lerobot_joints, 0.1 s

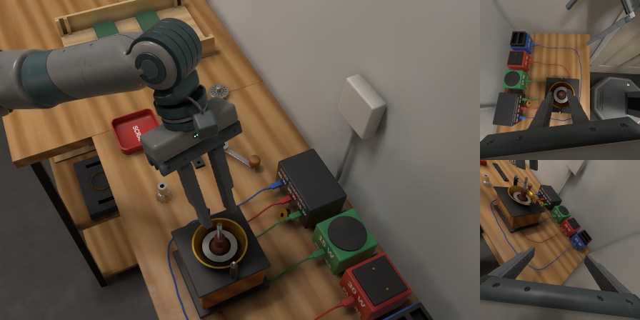R joints -4 2 10 115 29 -68 115, 579 -232 164, 71 31 -63, 65 -64 42, 128. L joints 34 12 -33 96 43 -98 148, 613 29 213, 11 -37 -92, -96 -28 0, 35. Torso joints 929. Camera 503 -313 831, 23 55 -80, 93 -36 2
{"right_j1.pos": -4.0, "right_j2.pos": 1.7, "right_j3.pos": 10.3, "right_j4.pos": 115.4, "right_j5.pos": 29.4, "right_j6.pos": -68.1, "right_j7.pos": 114.6, "right_grip.pos": 100, "left_j1.pos": 33.6, "left_j2.pos": 11.5, "left_j3.pos": -33.2, "left_j4.pos": 95.8, "left_j5.pos": 42.7, "left_j6.pos": -97.8, "left_j7.pos": 148.4, "left_grip.pos": 27, "t1.pos": 929.1}

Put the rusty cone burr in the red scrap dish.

{"right_j1.pos": -4.0, "right_j2.pos": 1.7, "right_j3.pos": 10.3, "right_j4.pos": 115.4, "right_j5.pos": 29.5, "right_j6.pos": -68.1, "right_j7.pos": 114.6, "right_grip.pos": 100, "left_j1.pos": 33.3, "left_j2.pos": 11.1, "left_j3.pos": -33.2, "left_j4.pos": 95.7, "left_j5.pos": 42.5, "left_j6.pos": -97.3, "left_j7.pos": 148.5, "left_grip.pos": 27, "t1.pos": 929.1}
